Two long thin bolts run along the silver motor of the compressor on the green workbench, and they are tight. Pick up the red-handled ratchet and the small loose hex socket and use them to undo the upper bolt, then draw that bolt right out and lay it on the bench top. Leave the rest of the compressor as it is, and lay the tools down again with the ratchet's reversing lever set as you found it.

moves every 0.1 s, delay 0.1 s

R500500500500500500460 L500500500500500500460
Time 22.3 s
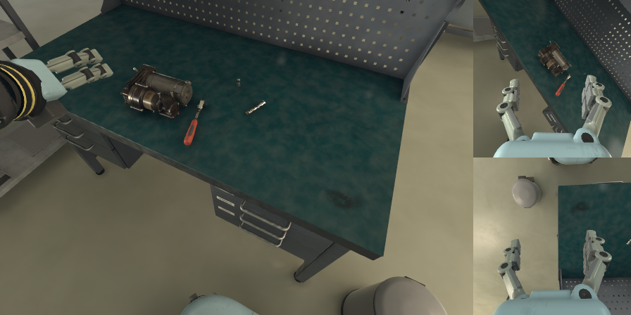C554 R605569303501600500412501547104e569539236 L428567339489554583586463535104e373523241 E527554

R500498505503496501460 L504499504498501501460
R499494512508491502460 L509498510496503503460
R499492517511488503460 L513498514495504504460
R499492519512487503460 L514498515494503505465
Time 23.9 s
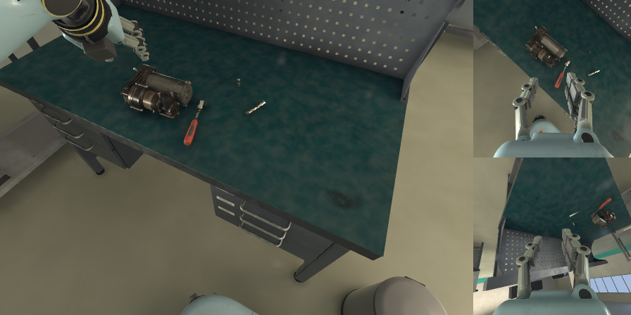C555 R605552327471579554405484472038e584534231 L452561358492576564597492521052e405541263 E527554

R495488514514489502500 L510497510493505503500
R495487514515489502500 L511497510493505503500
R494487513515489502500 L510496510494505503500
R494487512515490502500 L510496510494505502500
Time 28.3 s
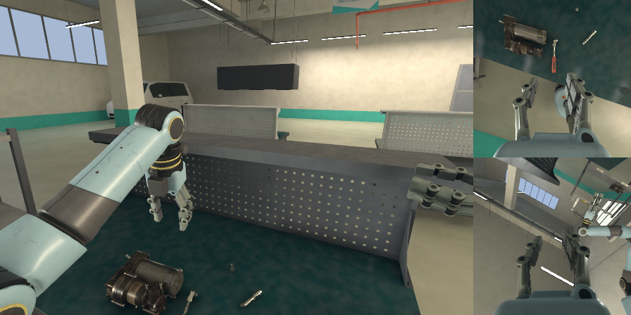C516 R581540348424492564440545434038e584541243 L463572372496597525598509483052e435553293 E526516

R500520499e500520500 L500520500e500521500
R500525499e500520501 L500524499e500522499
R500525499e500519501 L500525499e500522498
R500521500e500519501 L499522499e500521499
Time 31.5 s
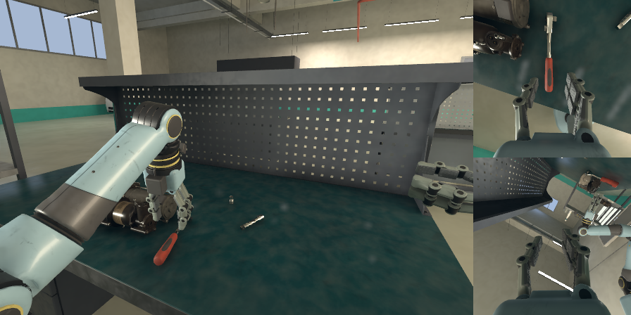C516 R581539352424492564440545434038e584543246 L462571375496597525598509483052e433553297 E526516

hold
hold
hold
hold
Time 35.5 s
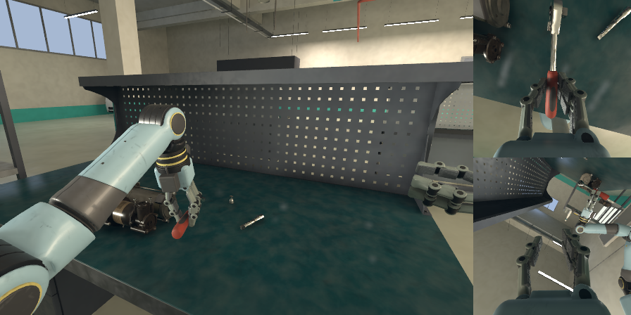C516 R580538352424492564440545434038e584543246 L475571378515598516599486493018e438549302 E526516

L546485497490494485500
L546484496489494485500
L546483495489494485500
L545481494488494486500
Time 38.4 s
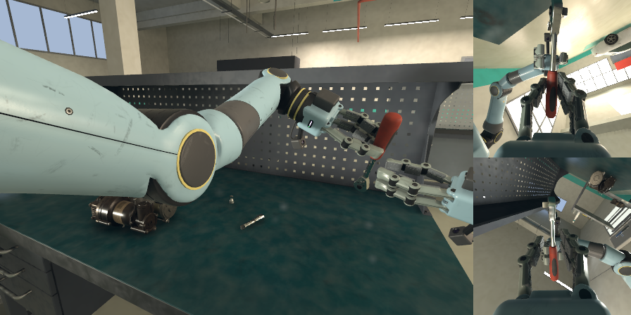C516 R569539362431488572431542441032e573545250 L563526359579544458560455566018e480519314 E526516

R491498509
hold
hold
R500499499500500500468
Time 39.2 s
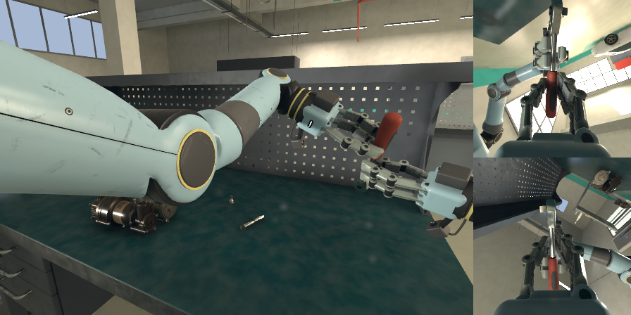C516 R566538365432488572431542441008e572543251 L562526359580544458560454566018e480519314 E526516

hold
hold
hold
hold
hold
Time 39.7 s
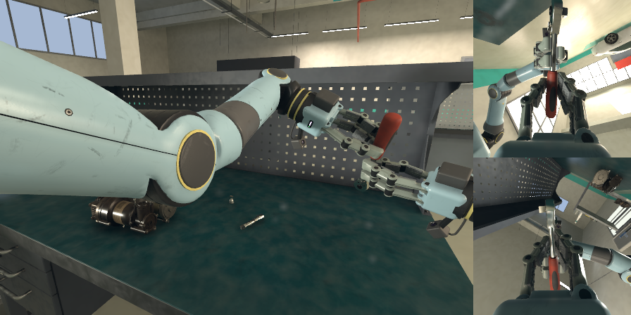C516 R566538365432488572431541441007e572543252 L562526359579544458560454565018e480519314 E526516

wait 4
R499499499
hold
hold
L500499500499499500517
hold
hold
L500500499500500501500
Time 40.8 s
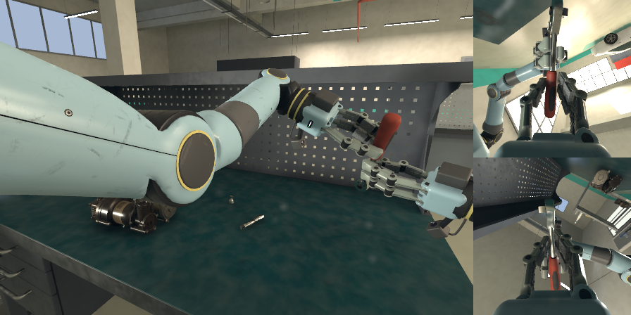C516 R565538365432488572431542441007e572543251 L562526359580543458559454566033e480519314 E526516

R500498499
hold
L490494504
R500498500 L474485514
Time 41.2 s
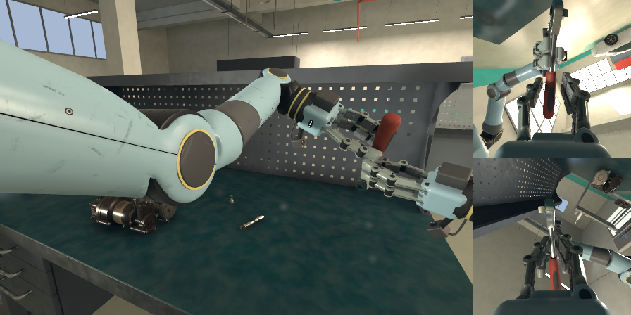C516 R565538365432488572431542441007e572544251 L562526359579544458560455566036e480519315 E526516

R501490503497500504500 L471477518499497497497
R502475509493500510500 L485475516498491493497
R504465513490500514500 L499474511498488490500
R505462514489500515500 L503474509497487489500
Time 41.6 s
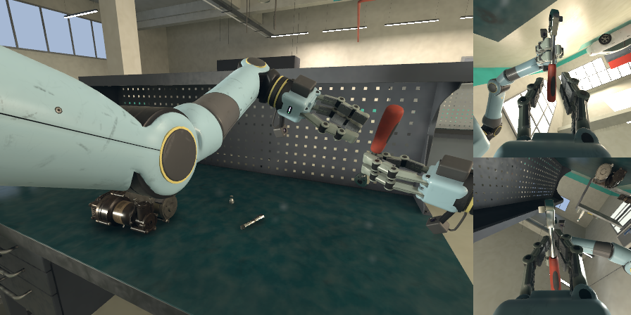C516 R566531368433486573427531439007e572541254 L554516366585538464551452572033e473521317 E526516

R505462514489500515500 L502473509497487489500
R504462514489500515500 L500473509497486489500
R504462513489500515500 L500473508497486489500
R505462512489501515500 L499474508496487488500
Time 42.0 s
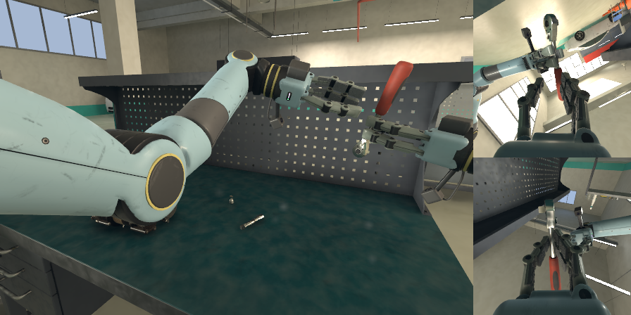C516 R568515374436484575424503435007e573534259 L554505370596523481528449581033e470527314 E526516

R505463512489501515500 L498473508496487488500
R505463512490500515500 L497473508496487488500
R505462511490500515500 L496473507497487487500
R505462511490501515500 L495473506497487487500
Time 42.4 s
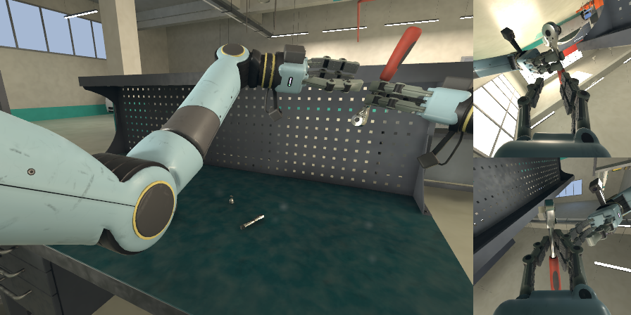C516 R571500380440482578426476437007e575527264 L553494374600505499503451587033e468533311 E526516

R504463511490501515500 L495473506496487487500
R504463511490500516500 L494473506496488486500
R504463510490500516500 L493474506496488486500
R504463510490501515500 L492474506496488486500
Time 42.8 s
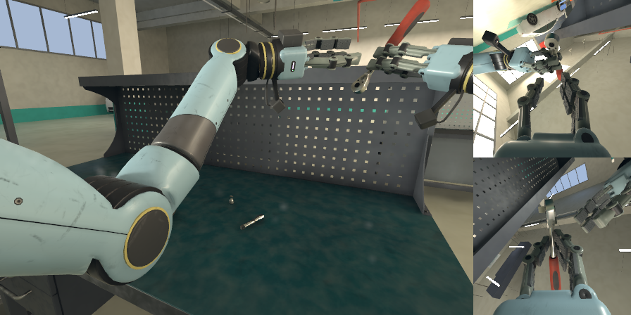C516 R573484385445481581435450443007e575518269 L551482377597486518478458588033e468538307 E526516

R503470507492501512500 L499478507498491489500
R502482503496501507500 L512487509499495494500
R502493501499501503500 L524494511499497497500
L530498511
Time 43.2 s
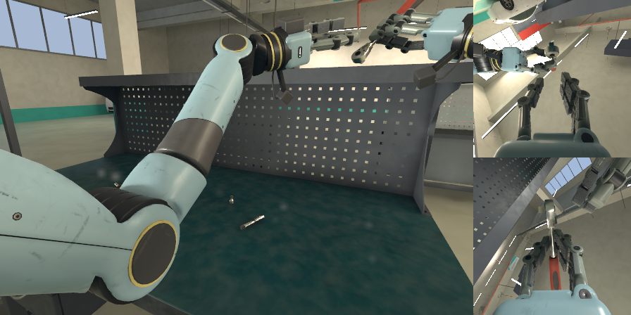C516 R574474388449481584442436450007e576513271 L553475381592475529463464586033e474536306 E526516

L525499508
hold
L502499500
hold
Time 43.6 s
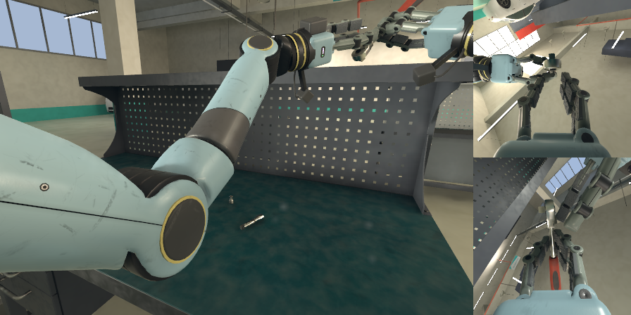C516 R574473388449480584443435450007e575513270 L561474384592474530462465586033e478533306 E526516

hold
L502502501499502499500
L504504503498503498500
L505504504498504498500
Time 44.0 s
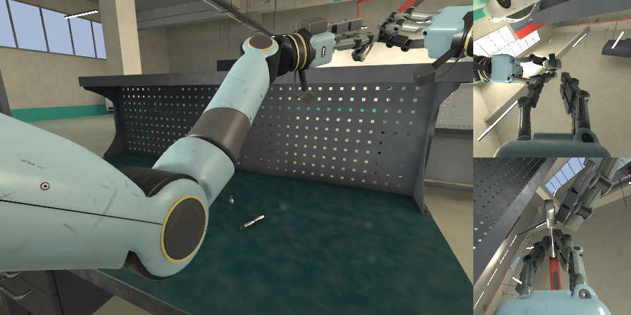C516 R574473388449480584443435450007e576513270 L562475384592473528463466587033e478532307 E526516

L505504503498504498497
L503502502
L500500501500501500494
hold
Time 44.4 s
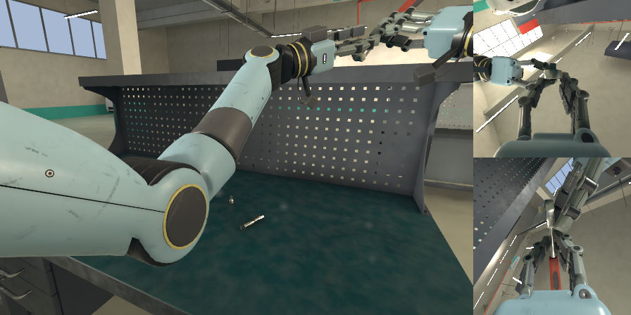C516 R574474388449480584443435450007e576513270 L564476386593472525466469589028e478530308 E526516

L499499500500500500494
L499499501
L499498501500500500494
L499498502
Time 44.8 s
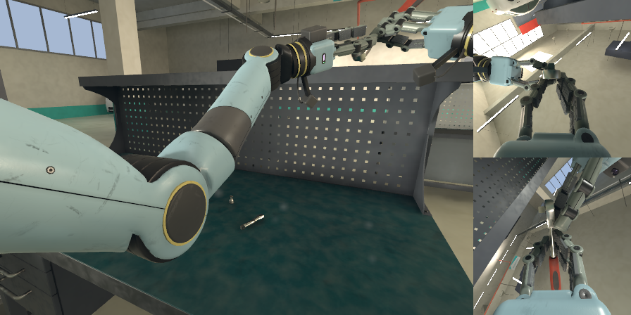C516 R574473388449480584442435450007e575513270 L564476386593472525467469589019e478530309 E526516

L498498503500499500491
L498498503500499500500
L498498503
hold
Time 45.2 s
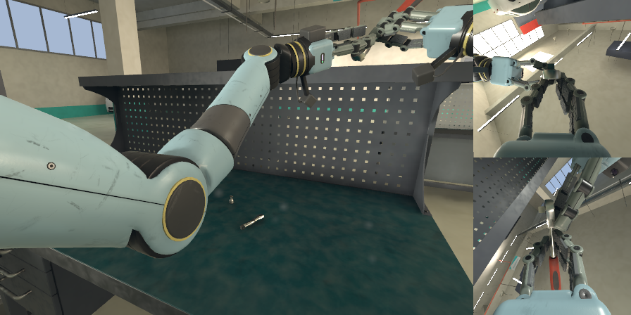C516 R574473388449481584443435450007e575513271 L563476386593472523468468589016e478529310 E526516

hold
hold
L499499499499498499510
L500499497499498499509
L500499497
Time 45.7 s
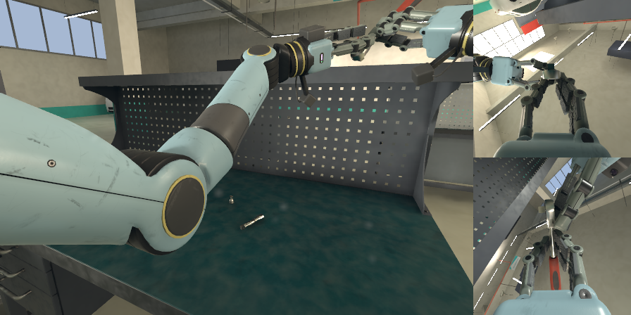C516 R574473388449481584443435450007e576513271 L563476386593472524468469589019e478529309 E526516

L499499497
hold
L499499499500499500494
L500498500
